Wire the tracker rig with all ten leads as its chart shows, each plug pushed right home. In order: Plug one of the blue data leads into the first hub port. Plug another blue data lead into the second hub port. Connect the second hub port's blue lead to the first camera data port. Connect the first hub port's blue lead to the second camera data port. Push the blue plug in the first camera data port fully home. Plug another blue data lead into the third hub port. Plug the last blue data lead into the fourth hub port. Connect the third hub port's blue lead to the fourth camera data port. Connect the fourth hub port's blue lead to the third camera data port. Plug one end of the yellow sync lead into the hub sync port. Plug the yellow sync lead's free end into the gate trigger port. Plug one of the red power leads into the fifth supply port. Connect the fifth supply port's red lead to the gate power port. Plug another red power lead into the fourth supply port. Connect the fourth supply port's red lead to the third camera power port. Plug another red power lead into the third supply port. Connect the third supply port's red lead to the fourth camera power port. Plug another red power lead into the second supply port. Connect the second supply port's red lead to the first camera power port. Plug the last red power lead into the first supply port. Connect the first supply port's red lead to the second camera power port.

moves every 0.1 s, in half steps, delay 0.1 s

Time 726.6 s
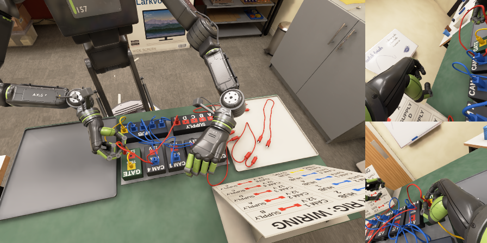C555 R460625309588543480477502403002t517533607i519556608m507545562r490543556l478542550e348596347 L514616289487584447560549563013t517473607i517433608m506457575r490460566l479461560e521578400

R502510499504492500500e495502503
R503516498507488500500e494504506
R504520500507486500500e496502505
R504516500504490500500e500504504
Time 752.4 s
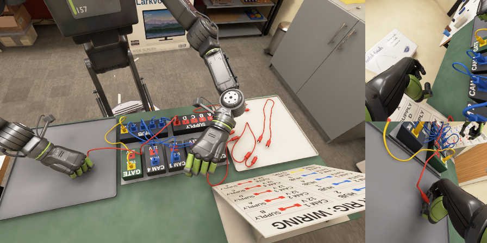C555 R417653301499598481600500494006t518531606i518559608m507545564r490542557l479541552e337562334 L514616288487584447560549563013t517473607i517433608m506457575r490460566l479461560e521578400

Rt499492501i498513499m500499507r500497504
Rt500498499i499509499m500499507r500499506
Rt500502499i500501500m500500505r500500504l501498503
R501494502t500503499m500500503r500501503l501498503
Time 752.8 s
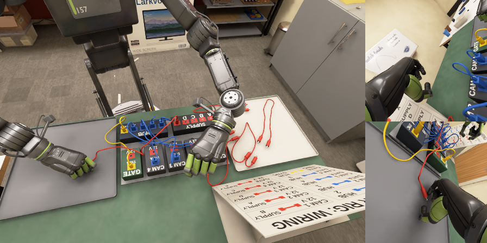C555 R418653301499598481600500494019t517523607i517571607m507543571r490540562l478540555e337562334 L514616288487584447560549563013t517473607i517433608m506457575r490460566l479461560e521578400

R501488502i500497501m500500502r500500502
R499478503r500500502l500500502
R500466504
R502456503m500500501r500500501
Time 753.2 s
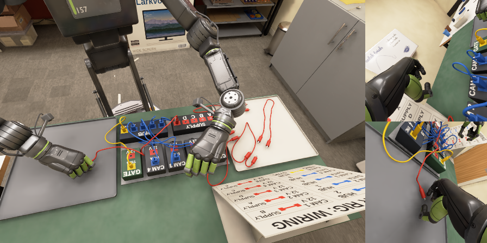C555 R417649301499598481600499495015t517526606i517568608m506543574r490540565l479538558e335560335 L514616288487584447560549563013t517473607i517433608m506457575r490460566l479461560e521578400

R502454503r500500501l500501501
R501460502
R499472503
R501484502
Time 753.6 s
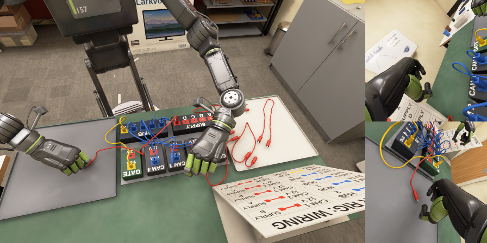C555 R417641301499598481600500494015t517526606i517568608m506543574r490540566l479539559e332557336 L514616288487584447560549563013t517473607i517433608m506457575r490460566l479461560e521578400

hold
hold
R500498504
hold
R500498504498500501500i500499499
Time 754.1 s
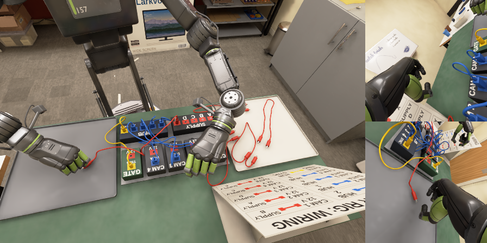C555 R418640301499598481600500494015t517526606i517568608m506543574r490540566l479539559e332557336 L514616288487584447560549563013t517473607i517433608m506457575r490460566l479461560e521578400

R501496502494502501500t500503500i500497499m500500499r500500499l500500499
R503492501489504502500t500500501i500499500m499500500r500499500l501500500
R507488503483510503500t500503499i500497499m500500499r500500499
R509486506479516504500t500499500i500501500m500500501r500500501l500500501
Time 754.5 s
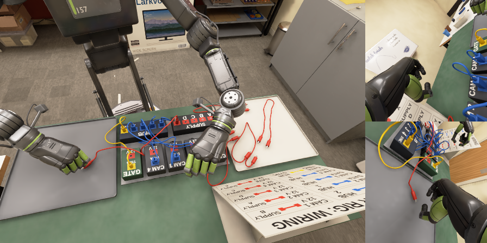C555 R418639300498597475600500492013t517527606i517567607m506543574r490540566l479539559e332557336 L514616288487584447560549563013t517473607i517433608m506457575r490460566l479461560e521578400

R506486506480522503500t500499500e491532512
R504488507485530502500t500499501i500501501
R504488507490534504500
R506490506494534501500
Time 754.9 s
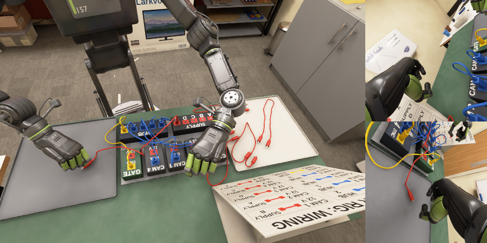C555 R419637301490593465596500473014t517526607i517567608m506543575r490540567l478539560e331564338 L514616288487584447560549563013t517473607i517433608m506457575r490460566l479461560e521578400

R506490506494536501500r500500499
R504492507495536503500
R504490510497536502500
R504490510497534502500
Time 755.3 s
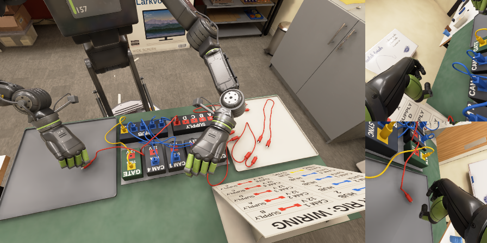C555 R419635302481592465587500451014t517527607i517567608m506543575r490540566l478539560e334567338 L514616288487584447560549563013t517473607i517433608m506457575r490460566l479461560e521578400

R502494511497524502500
R503496508498516504500
R501496506499508503500
hold
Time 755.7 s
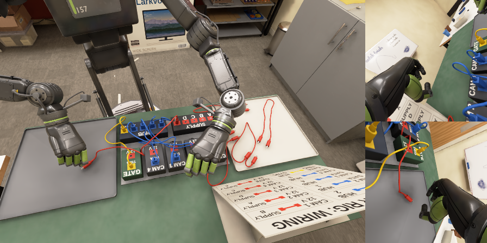C555 R419634304472591468575500434014t517527607i517567608m506543575r490540566l478539560e339571336 L514616288487584447560549563013t517473607i517433608m506457575r490460566l479461560e521578400

hold
hold
R501504502495500503500
R501512502491500508500
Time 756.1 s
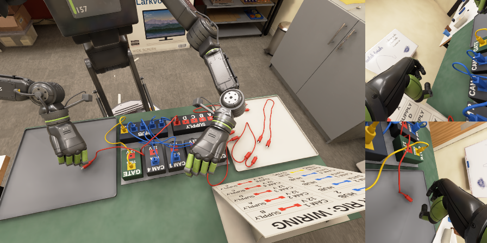C555 R419634303471590467575500434014t517527607i517567608m506543575r490540566l478539560e340571336 L514616288487584447560549563013t517473607i517433608m506457575r490460566l479461560e521578400

R503522505487500513500
R503530505481500519500
R506534506478498521500e545528493
R506536506476498522500
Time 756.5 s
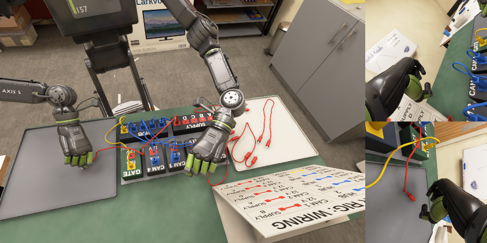C555 R420641304461581456575500434014t517527607i517567608m506543575r490540566l478539560e347577335 L514616288487584447560549563013t517473607i517433608m506457575r490460566l479461560e521578400

R505534504475500520500
R503534505477500519500
R500528504483498515500
R500524504489498509500
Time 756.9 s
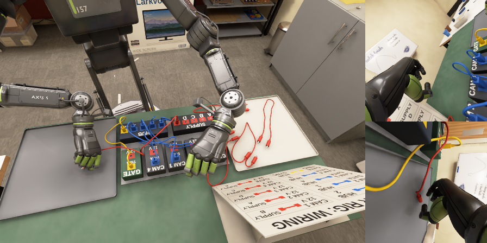C555 R420647304452568444576500435014t517527607i517567608m506543575r490540566l478539560e354583335 L514616288487584447560549563013t517473607i517433608m506457575r490460566l479461560e521578400

R499520503
R501514502498500501500
R501508502
R499506503
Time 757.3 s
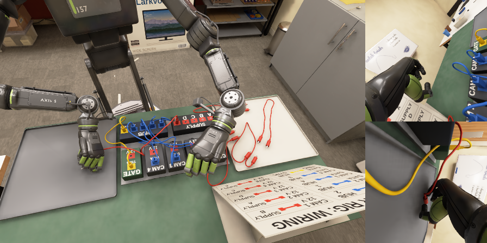C555 R420651304450564442576500435014t517527607i517567608m506543575r490540566l478539560e357586337 L514616288487584447560549563013t517473607i517433608m506457575r490460566l479461560e521578400

hold
Rt501500500
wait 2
Rt501505500i500495500
hold
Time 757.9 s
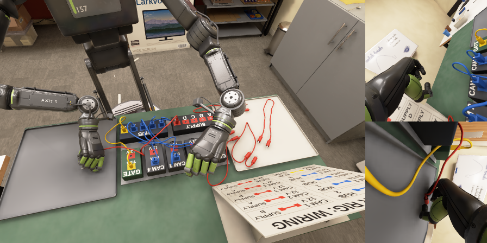C555 R420651304450564441576499435014t517527606i517567608m506543575r490540566l478539560e357586337 L514616289487584447560549563013t517473607i517433608m506457575r490460566l479461560e521578400

Ri501495500
Ri501494500
hold
Rt500498500i501494499
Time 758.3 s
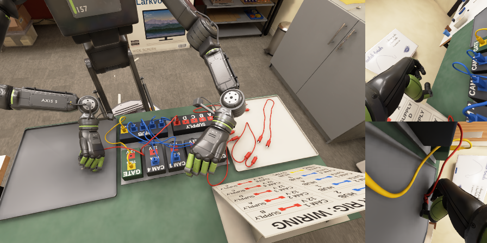C555 R421651303451564441576499435007t517531607i518564609m506543575r490540566l478539560e357586337 L514616288487584447560549563013t517473607i517433608m506457575r490460566l479461560e521578400

Rt500496500i501493499
hold
Rt500498500i501494499
Ri501494499
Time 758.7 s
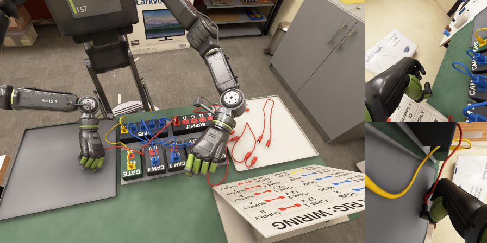C555 R421651303451564441576499435009t517528607i518560609m506543575r490540566l478539560e357586337 L514616289487584447560549563013t517473607i517433608m506457575r490460566l479461560e521578400

Ri501494499
Ri501494499
Ri501494499
Ri501496499
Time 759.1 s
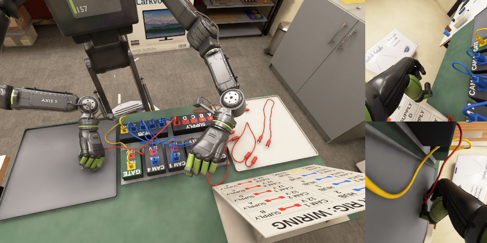C555 R421651303451564441576499435007t517528607i518557609m506543575r490540566l478539560e357586337 L514616289487584447560549563013t517473607i517433608m506457575r490460566l479461560e521578400

Rt500506498i501494496m500500498r500500499l501500499
Rt501512496i502489493m500500497r500500497l501500497
Rt502515494i503486491m500500497
Rm500500497r500500497l501500497
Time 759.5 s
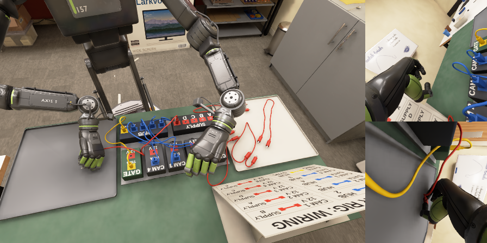C555 R421651304450564441576499435003t517532607i519555608m506543572r490540563l479539557e357586337 L514616289487584447560549563013t517473607i517433608m506457575r490460566l479461560e521578400

Rt502513493i503485491m500500497r500500497l501500497
R497502502m500500497
R497496502m500500497r500500497l500500498
R497488502m500500497r500500497l500500498
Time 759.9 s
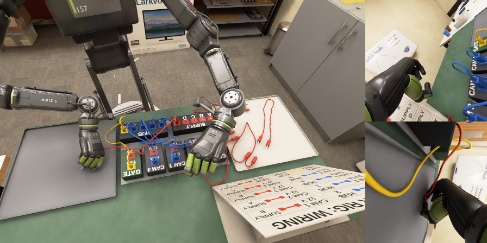C555 R421651304450564441576499435002t517533607i519556609m507543569r490540561l479539555e357586337 L514616289487584447560549563013t517473607i517433608m506457575r490460566l479461560e521578400

R498476501t501510493i503486491m500500497l500500498
R498464501t500506495i502490494m500500497r500501498l500501498e498482489
R499464503t500504496i502492495m500500497
R501474502m500501498r499501499l500501499
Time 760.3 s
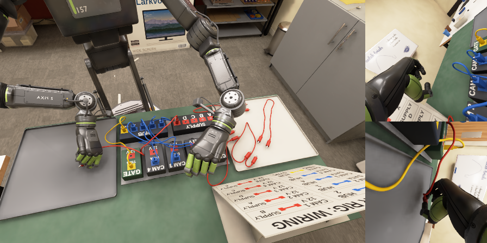C555 R420645304450564442576500435001t518533607i522555609m507543565r491541558l479540552e356583335 L514616289487584447560549563013t517473607i517433608m506457575r490460566l479461560e521578400

R500484500m500501498r499501499l500501499
Ri499491495m500501499
hold
Rr500502499l500501499
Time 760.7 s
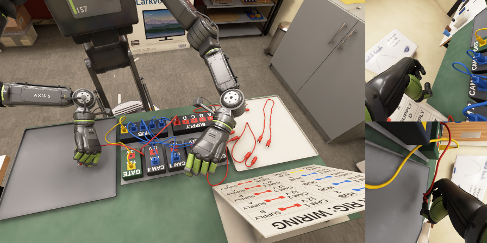C555 R420643304450564442576500435002t518533607i518556609m507545563r490541557l478541551e355582335 L514616288487584447560549563013t517473607i517433608m506457575r490460566l479461560e521578400

hold
R503488501502502499500
R505470497503502498500
R509446492506504494500
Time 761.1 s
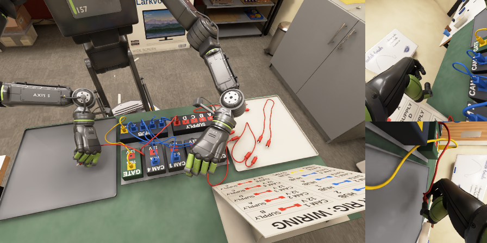C555 R421640303450565443575500434002t518533607i518556609m507545563r490543556l478542551e355581334 L514616288487584447560549563013t517473607i517433608m506457575r490460566l479461560e521578400

R516418488508506490500
R521402485512508488500e499454479
R521396485512508488500e503450479
R522404486513508487500e506458482
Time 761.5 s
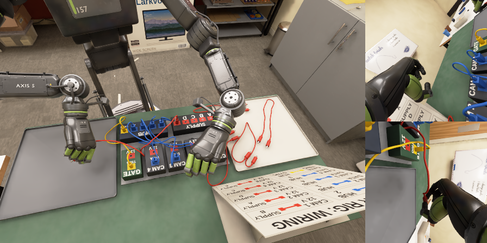C555 R424624301453572450572499431002t518533607i518556609m507545563r490543556l478542551e354575332 L514616288487584447560549563013t517473607i517433608m506457575r490460566l479461560e521578400

R525422487516510483500e510468486
R527448490518512480500
R530472495519514477500
R531490500520516476500
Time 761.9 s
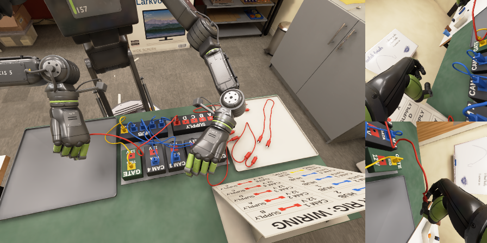C555 R430610299460584463567499425002t518533607i518556609m507545563r490543556l478542551e356568329 L514616288487584447560549563013t517473607i517433608m506457575r490460566l479461560e521578400

R529496501519518474500
R528496504516518473500
R525496506515520474500
R523496507515522474500
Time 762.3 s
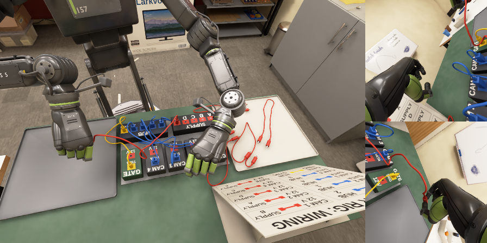C555 R437610299473594481556499417002t518533607i518556609m507545563r490543556l478542551e359570329 L514616288487584447560549563013t517473607i517433608m506457575r490460566l479461560e521578400

R522496510512524474500
R522496510510524475500
R521498511510524475500
R522498512509524473500
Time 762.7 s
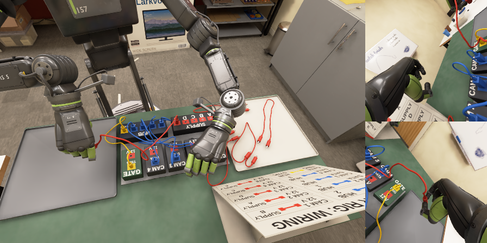C555 R443610302492600495537498407002t518533607i518556609m507545563r490543556l478542551e361574330 L514616288487584447560549563013t517473607i517433608m506457575r490460566l479461560e521578400

R522498512508522471500
R522498512506522472500t499504496
R522498512505524474500e504516507
R522498512504524472500
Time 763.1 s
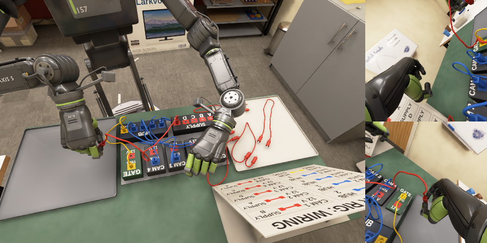C555 R448610304510599500522498403002t518533607i518556609m507545563r490543556l478542551e362578331 L514616288487584447560549563013t517473607i517433608m506457575r490460566l479461560e521578400

R522498512503524470500
R520500513501524471500
R520500513499522472500
R520506513499522472500
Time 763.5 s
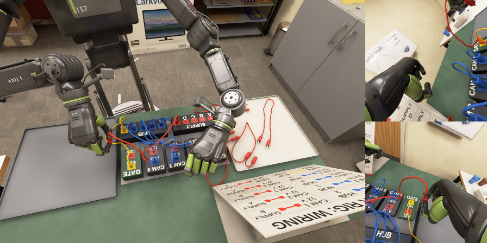C555 R455610307534594497501497400002t518533607i518556609m507545563r490543556l478542551e362584334 L514616288487584447560549563013t517473607i517433608m506457575r490460566l479461560e521578400

R517518513499524472500
R512534512498522473500
R506552510496522474500e491544531
R504562510494522475500e491546534
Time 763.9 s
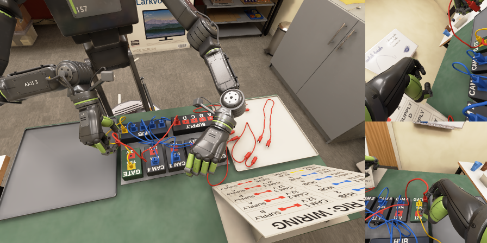C555 R458615308550586490486497401002t518533607i518556609m507545563r490543556l478542551e362591338 L514616289487584447560549563013t517473607i517433608m506457575r490460566l479461560e521578400

R503566508492522476500e494546539
R503556508495518480500
R501540506495512484500
R499524503496508490500
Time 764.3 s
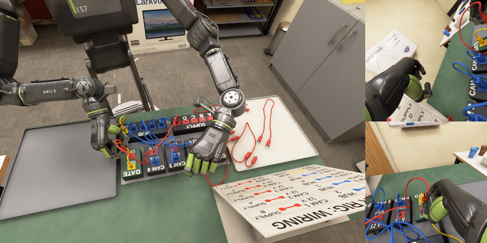C555 R460628309561576479471497404002t518533607i518556609m507545563r490543556l478542551e361600346 L514616288487584447560549563013t517473607i517433608m506457575r490460566l479461560e521578400

R499508503
hold
hold
R499502503
R499508503
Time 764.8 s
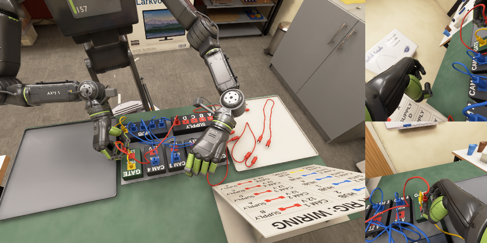C555 R460630309563574477469497405002t518533607i518556609m507545563r490543556l478542551e361602349 L514616288487584447560549563013t517473607i517433608m506457575r490460566l479461560e521578400

R499516503499502503500t498504496
R500518504
R502516503
R504512502
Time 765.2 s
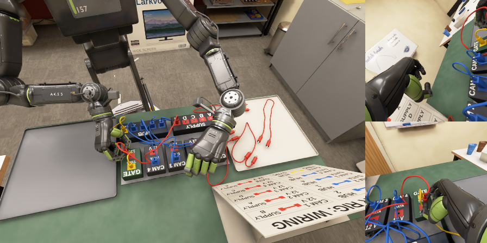C555 R460634310562575476468496405002t517533607i518556609m507545563r490543556l478542551e361604350 L514616288487584447560549563013t517473607i517433608m506457575r490460566l479461560e521578400

R507506503
R509502504
R508498502
R504496502
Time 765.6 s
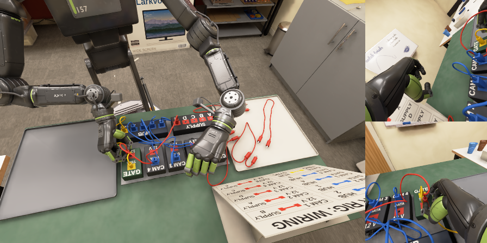C555 R461636310562575476468496405002t516533607i518556609m507545563r490543556l478542551e363605351 L514616288487584447560549563013t517473607i517433608m506457575r490460566l479461560e521578400

hold
hold
hold
R500500500498500501500
R500502500498502504500
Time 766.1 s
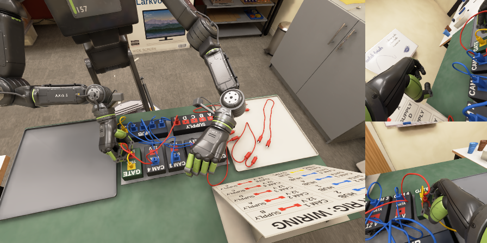C555 R462636310562575476468496405002t516533607i518556609m507545563r490543556l478542551e364605351 L514616289487584447560549563013t517473607i517433608m506457575r490460566l479461560e521578400

R501504502
R501506502
R499508503498500501500i502490494
Rt500505496i502489493
